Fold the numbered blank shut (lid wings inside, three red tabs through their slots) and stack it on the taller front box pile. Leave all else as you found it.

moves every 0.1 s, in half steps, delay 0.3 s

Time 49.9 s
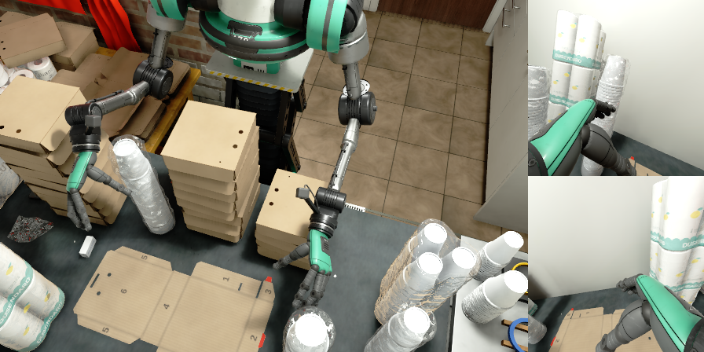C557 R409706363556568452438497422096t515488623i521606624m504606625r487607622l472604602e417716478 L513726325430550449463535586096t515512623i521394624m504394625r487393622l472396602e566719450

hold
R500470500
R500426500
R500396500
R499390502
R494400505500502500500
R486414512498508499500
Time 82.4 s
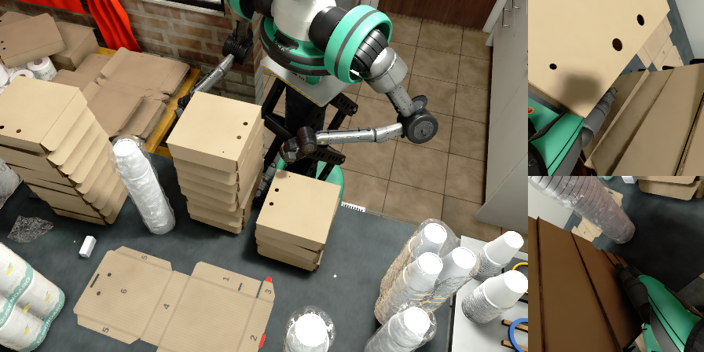C557 R461771439578528444442566452029t556604574i527643597m504654602r483645598l460623585e476751556 L485767428405523521493419558029t555396574i526358599m504347602r482355597l461378587e614732443

Li500497496
Rm501498501 Li500498497
Li500498498
R503500500 L500500503
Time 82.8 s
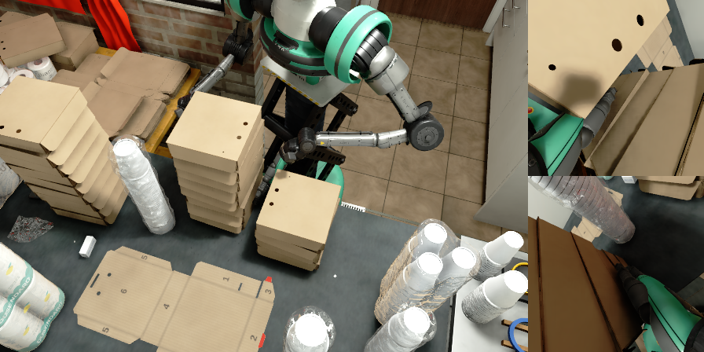C557 R461771439578528444442566452029t556604574i527643597m504654602r483645598l460623585e476751556 L485767428405523521493419558029t555396574i527358599m504347602r482355597l460378587e614729438

R506498499m500498503 L491500506
R508498499m500498503 L486502509i500498497
R511498498 L487502508i500500499m500501501
R511498498m500498503 L490502507
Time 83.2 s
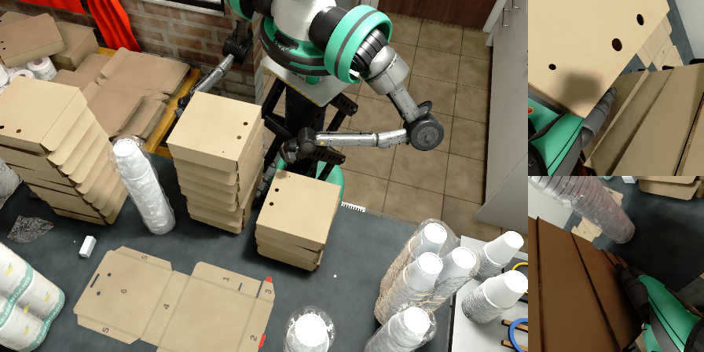C557 R461771439578528444442566452029t556604574i527643597m505653601r483645598l460623585e476751556 L485767429405523521493419558030t555396574i527356597m504346602r482355597l460378587e613730439

Ri500499502 L494500505i500501501r500501502
Rm501496504 Lm499502503
R508500499i500497503m501496504 L494500505
R510500497i500497504m501496505r499498502 Li500501501m499503504r499501501
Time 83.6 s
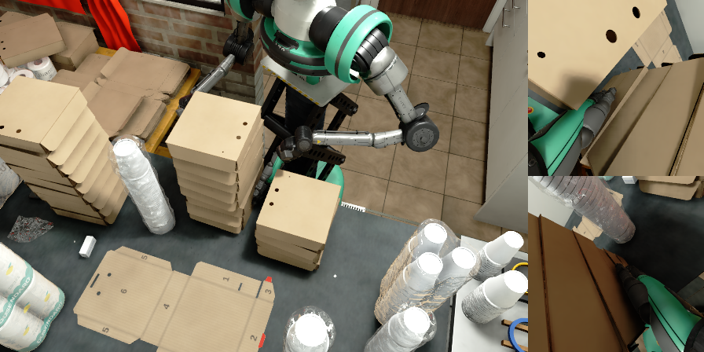C557 R462771438578529444441565452031t556604574i527645595m504655600r483646596l460623585e476751556 L483768429405525520491420559031t555396574i527355596m505345599r483354596l460378587e611732440

Li500501500m499504505r499502502l500499498
R511498498m501495506 L494500505i500502501
Ri500496505m501496505 Li500501500m499504505l499498497
Ri500494506r500497503 Li500501500l499498497
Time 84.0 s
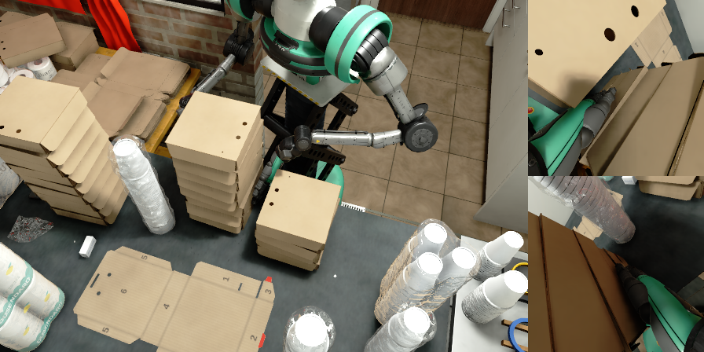C557 R462771438577529444441565453031t556604574i527646595m504655600r482646596l460623585e477751556 L483768429405526519490420559031t555396574i527355596m505345599r482354597l460378586e611732440

Rm501495505 Li500500498r500502502
Ri500495505m501494506 Li500500498
Ri501496504m501494506r500497503 Li500499496
Rr500497504
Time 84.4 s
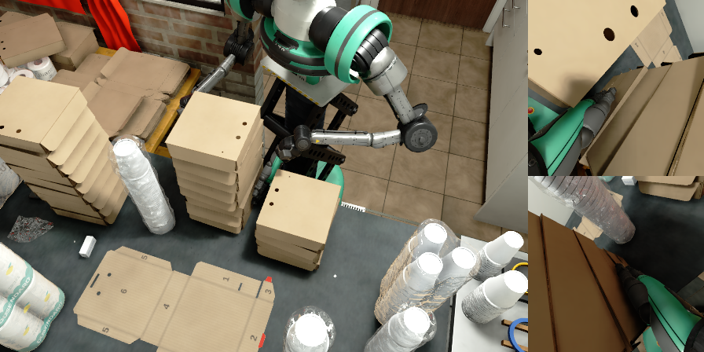C557 R462771438577529443440565453031t556604574i527645596m504655600r482645597l460623585e477752556 L483768429405526519490420559031t555396574i527356596m504345600r482355597l460379587e610733440

R513498499m501494506 L494500508i501498495r500502503
R512496504 L495498514t499500500i501498496m500505505
R512494511m501494507r500497503 L496496519t499500501i500501502r500503504
R511492516m500494507 L495494524t499500501i500502504m500506507r500502503l500499498
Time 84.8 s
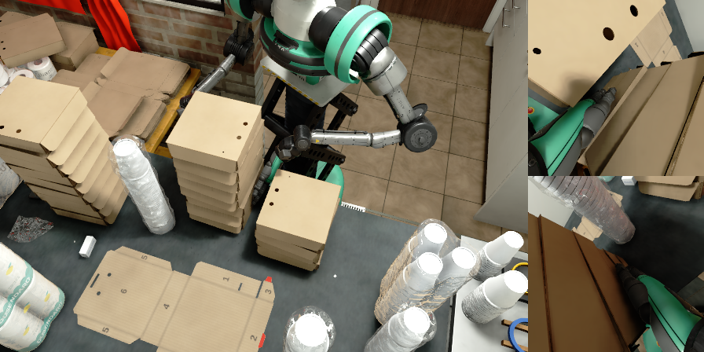C557 R462771438577529443440565453030t556604574i527644596m504654601r482645597l460623585e477752556 L482768429405526519490420559032t555396574i527354592m504344600r482354596l460379588e610733440

R507494520i500496504m500493508 L490494527t499500501i500502505m500508509r500502502l500498497
R503496522 L486494529i500502504r500502502l500498497
R499498524 L482494531502504507500t500501501i500502503m500509509r500503503l500498496
R493500522i501496505m501493507 L476494529i500504505m500509509l500498496
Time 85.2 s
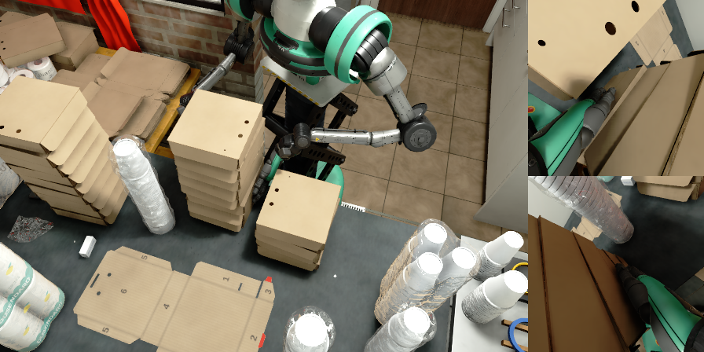C557 R462770441577529443440565453030t556604574i527643597m504654601r482645597l460623585e477751559 L482767432405526519490420559032t554395574i527353592m504344599r482354596l460379588e610734442

R485500521r501498503 L470494527t500500501i500504505m501509510r501504504
R479500519i501496504 L467494525i500505506l499498497
R473500517i501497503 L463494523t501500500m501509510
R469500515 L461492519i500505505
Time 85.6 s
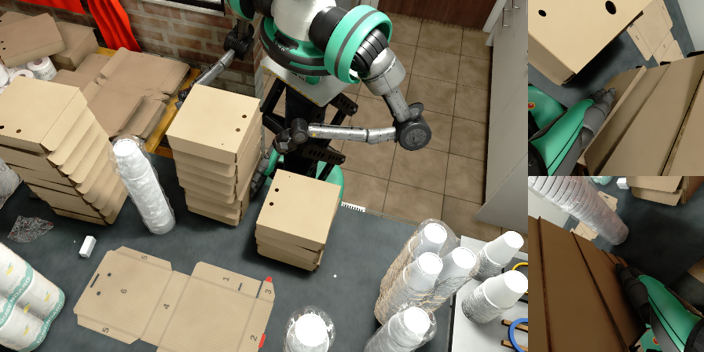C557 R458770446577530443440565453029t556604574i526643597m504654601r482645597l460623585e476750562 L479767437405526520490419558031t554396575i527354594m503345600r481355597l461379587e607738446

R469500515m501494507r500499501 L461494519t501500499i500505505r501502502l500498498
R471500513 L464494518m502508508
R471500513i501498503m500494507 L464494518i501504504
R471500513 L467494515i501504504m502507507
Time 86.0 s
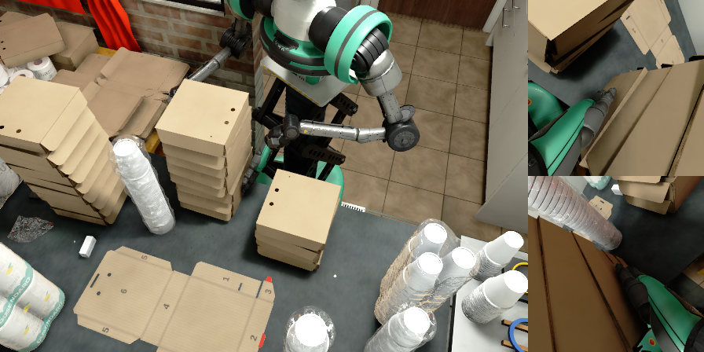C557 R450770449577529443441565453029t556604574i526642598m505653602r483645598l460623585e472749563 L473767440405525520491419558029t555396575i526357597m503347603r482357599l460379588e600743449

R472500511i501499502 L469494515i501504504r500498498l500500499
R474502511m500495505r500499501 L472494514i500503504m502506505r500497497
R478500509i501497503r500500499 L474494511
R481500509i501499501 L479496512i500502502m502504504l500500499
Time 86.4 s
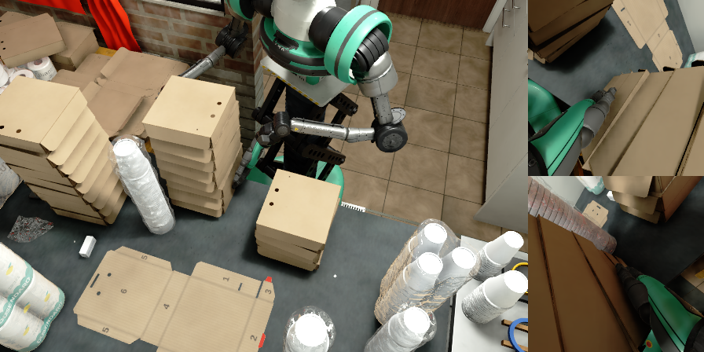C557 R443770452577529444441565453029t556604574i527642598m504653603r483644598l460623585e468748563 L466766443405525520491419558027t556396574i527359598m504349604r483358600l460377585e593747451

R488498506i501499500r500501499 L483496510i500500501l500500499
R496498505i501500499 L490496507m502503503l500500499
Rm501497503 Li500500501l499497496
Li500504504
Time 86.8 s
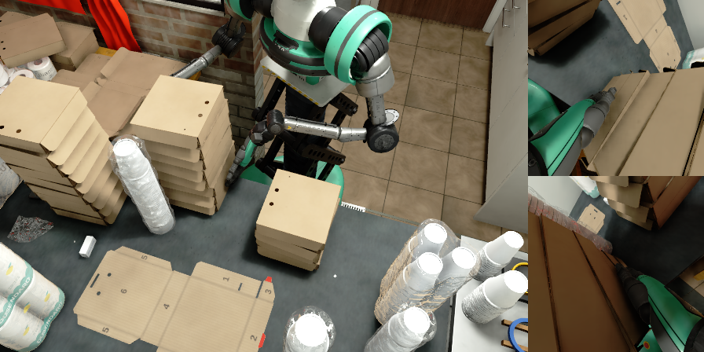C557 R437771453578528444441566452028t556604574i527642599m504652604r482644598l460623585e466747563 L462766444405524520492419558027t556396574i527359600m504349604r483355597l461380589e589749452

Li500500499m501503503
Ri500499501 Lm501502503
R504500501 L495498504i500498498m501502502
R499498502i499499501m502497503 L488500506i500499499m500503503
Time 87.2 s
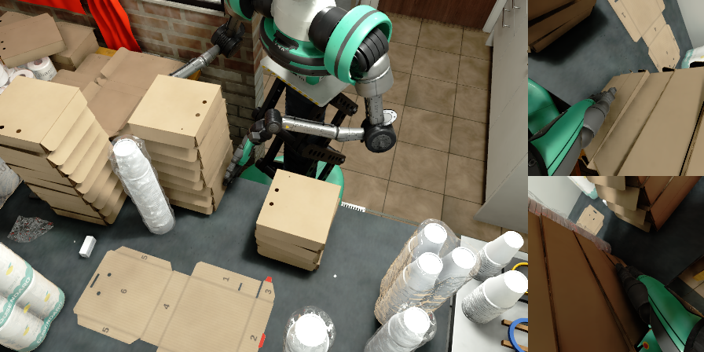C557 R436771454578528444442566452029t556604574i528643597m504653603r482645598l460623585e466747563 L461766445405524521492419558027t556396574i527359600m505349604r483355597l461380589e588749453

R495498504i499501499 L481500509m500503503
R489498504 L474498511
R484498508m502497504 L473498513i501501500
R478500509 L473498513i501502501
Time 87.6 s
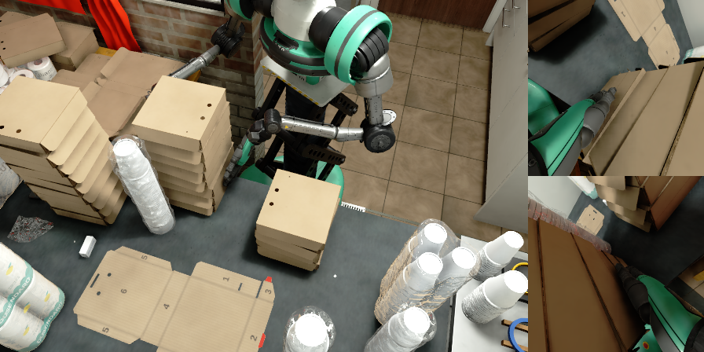C557 R436771454578528444442566452029t556604574i527642598m504653602r482645598l460623585e465747562 L459766445405524521492419558029t556396574i527356596m505347602r483355597l461380588e586749453

R476500509 L472498511
R472500511m501497504 L471498513i500502502m500504505
R469500512m501496504 L471498513
R469500512m501495505 L471498513i500503504
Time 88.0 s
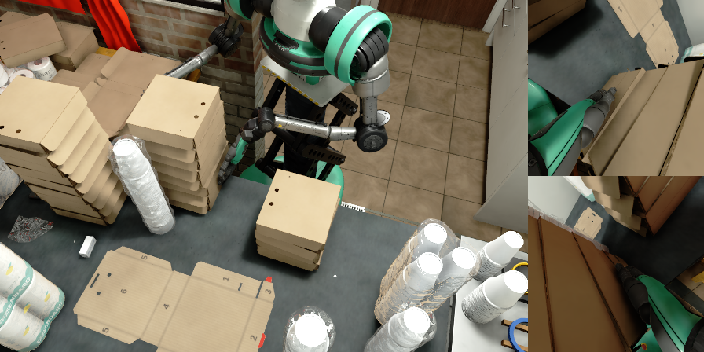C557 R431771455578528444442566452030t556604574i527644596m505654601r483645597l460623585e463746562 L454766447405524520492419558030t556396574i527356595m505346601r483355597l461380588e580751455

R469500512m501494505 L471496513
R469502512m500497503 L472498511i500502503
R472502511 L474498508i500502503
R476502509m500497503 L477500508i500501502
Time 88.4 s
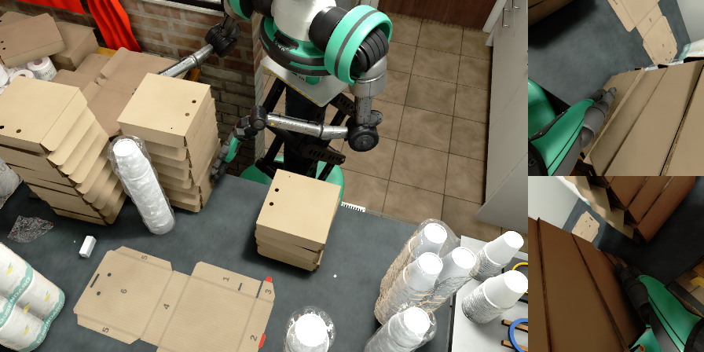C557 R424771457578528444442566452029t556604574i527643597m505653603r483645597l460623585e459745561 L448766449405524521492419558029t556396574i527357597m504347602r483355597l461379588e574752457

R481502509m500498502 L478502509i500500501
R489504504 L480504510
L483506510i501500500m500502502
Rm499498502 L490506507
